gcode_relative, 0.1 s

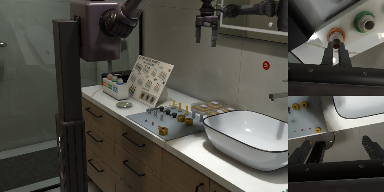R 459 -317 499, 0 0 -100, 0 -100 0, 110. L 367 693 173, 0 0 -100, -51 -86 0, 10. Base. Camera -519 -1685 746, 42 86 -29, 90 -44 0

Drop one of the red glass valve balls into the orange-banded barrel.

T1 G91 G1 X0.3 Y0.3 Z-0.1
T2 G91 G1 X-0.1 Y-0.8 Z-0.1 A0.0 B0.0 C0.0 S8.1
